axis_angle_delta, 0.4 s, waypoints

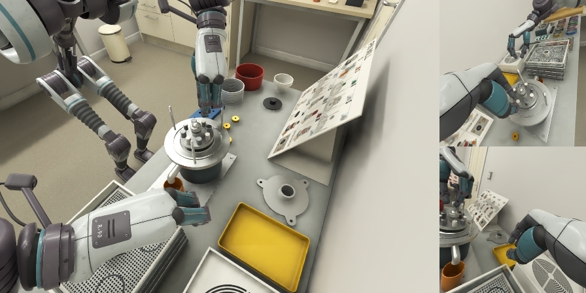R 857 -357 180, 15 46 -87, 69 58 43, 15, tips 21 40 153, 30 76 154, 6 75 154. L 744 -113 209, -6 -13 -99, -72 70 -5, 7, tips 22 -39 153, 24 -77 155, 9 -55 91. Base. Camera 978 -442 540, -31 55 -77, 86 50 1

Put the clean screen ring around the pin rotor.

right position: 0.0 0.0 0.0; gripper: 1.5; thumb: 0.0 0.0 0.0; index: 0.0 0.0 0.0; middle: 0.0 0.0 0.0
left position: -0.1 0.5 0.5; gripper: 0.6; thumb: 0.0 0.1 0.0; index: 0.0 0.0 0.1; middle: 0.0 0.1 0.1
base: 0.0 0.0 0.0
